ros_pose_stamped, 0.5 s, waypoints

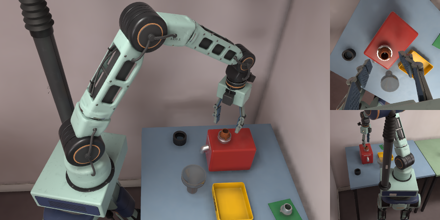R 443 295 233, 0 0 -100, 91 -42 0, 72. Base. Camera 358 -506 1049, -13 70 -70, 98 18 0
pose: {position: {x: 0.4429, y: 0.2946, z: 0.2329}, orientation: {x: 0.842, y: 0.540, z: 0.001, w: 0.002}}
gripper: {position: 0.0722}
base: {forward: 0.0000, left: 0.0000, turn_left: 0.000}

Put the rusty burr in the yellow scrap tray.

pose: {position: {x: 0.4416, y: 0.2963, z: 0.1974}, orientation: {x: 0.842, y: 0.540, z: 0.000, w: 0.002}}
gripper: {position: 0.0501}
base: {forward: -0.0002, left: -0.0001, turn_left: 0.000}
